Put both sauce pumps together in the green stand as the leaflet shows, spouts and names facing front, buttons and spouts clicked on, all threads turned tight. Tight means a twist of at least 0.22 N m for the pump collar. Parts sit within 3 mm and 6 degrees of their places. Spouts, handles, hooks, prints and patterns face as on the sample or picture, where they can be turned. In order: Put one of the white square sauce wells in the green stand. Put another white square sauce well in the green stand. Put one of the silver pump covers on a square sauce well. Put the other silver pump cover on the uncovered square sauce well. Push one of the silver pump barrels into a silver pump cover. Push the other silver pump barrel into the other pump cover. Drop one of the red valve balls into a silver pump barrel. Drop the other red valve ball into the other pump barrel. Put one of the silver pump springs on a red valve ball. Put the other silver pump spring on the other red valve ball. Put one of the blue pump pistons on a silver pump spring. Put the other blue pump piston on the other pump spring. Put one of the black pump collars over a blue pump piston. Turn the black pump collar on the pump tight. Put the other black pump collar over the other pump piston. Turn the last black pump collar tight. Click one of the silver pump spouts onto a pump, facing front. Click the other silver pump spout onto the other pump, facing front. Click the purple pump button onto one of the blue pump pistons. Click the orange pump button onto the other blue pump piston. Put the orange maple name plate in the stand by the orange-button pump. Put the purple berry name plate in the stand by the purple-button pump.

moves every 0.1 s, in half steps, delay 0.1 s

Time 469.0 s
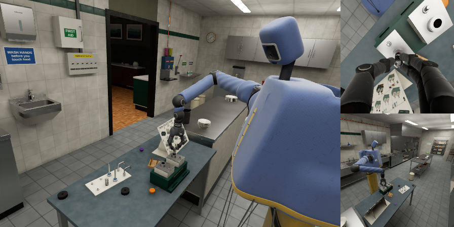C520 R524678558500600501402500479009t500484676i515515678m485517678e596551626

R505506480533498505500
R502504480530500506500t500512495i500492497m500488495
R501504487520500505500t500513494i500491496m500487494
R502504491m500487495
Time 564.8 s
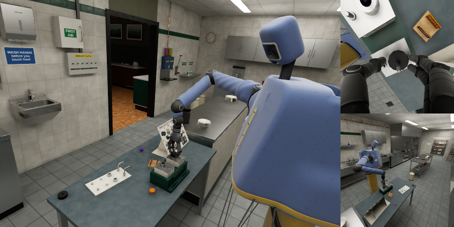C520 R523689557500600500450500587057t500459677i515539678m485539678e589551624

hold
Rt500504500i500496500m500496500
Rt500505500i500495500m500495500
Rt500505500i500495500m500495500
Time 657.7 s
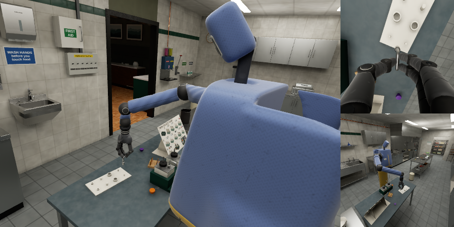C520 R432694548499600501404499529003t500488676i515513678m485513678e533570566

R562452497500426497500e545454522
R562454497499426499500e549452523
R561452498499424499500
R564452498499424499500
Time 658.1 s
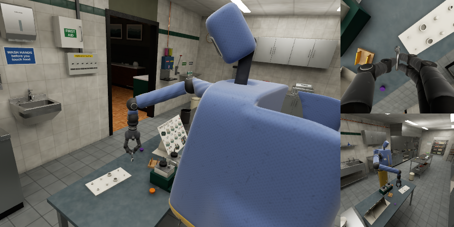C520 R446685548499600500403499475003t500488676i515513678m485513678e544559572

R563454495500424497500
R562456497501426499500e550458513
R561458498501426499500e552452511
R561460498499424499500
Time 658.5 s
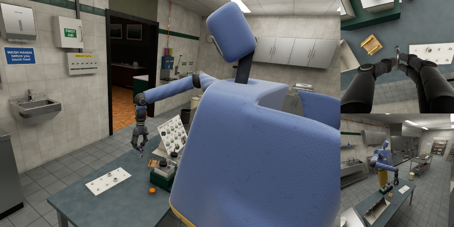C520 R459676548499600500431500428003t500488676i515513678m485513678e556549575

R562460497499424499500
R562464497500426497500
R562466497500426497500e550464504
R561468495500424497500
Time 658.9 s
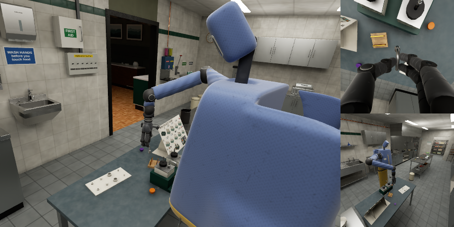C520 R472668548499600500479500402003t500488676i515513678m485513678e568541577

R562470497500424500500
R562474497500424500500
R562476497499424499500e560480503
R562478497500424497500e555484501
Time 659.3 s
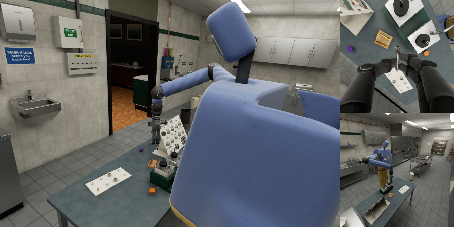C520 R485663548499600500533500406003t500488676i515513678m485513678e581534578

R559478497501424499500e562498502
R562482497501426499500e568502502
R562484497500426500500e564502498
R562488497499424499500e562494497
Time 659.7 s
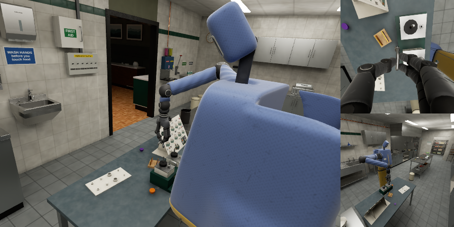C520 R498659548500600500578500437003t500488676i515513678m485513678e594532578

R562490497499424499500
R562490497501424499500
R562490497501426499500
R561490495500426500500e567504491
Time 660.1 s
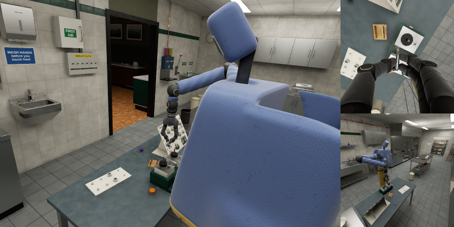C520 R512657548500600500599500487003t500488676i515513678m485513678e607531577

R561490495500424500500e569504489
R562490497501424499500e572506489
R562492497501424499500e573512488
R561506498499424499500e569522486
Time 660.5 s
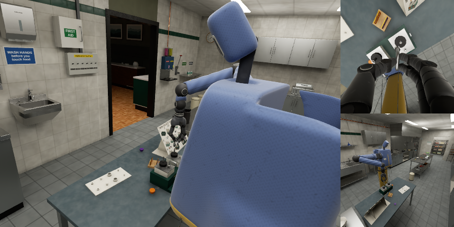C520 R525655548499600500591500541003t500488676i515513678m485513678e622532575

R558524496499428499500e562528488
R545554498501444499500e539536495
R530576497501462499500e517542502
R514570496500482500500e506546503
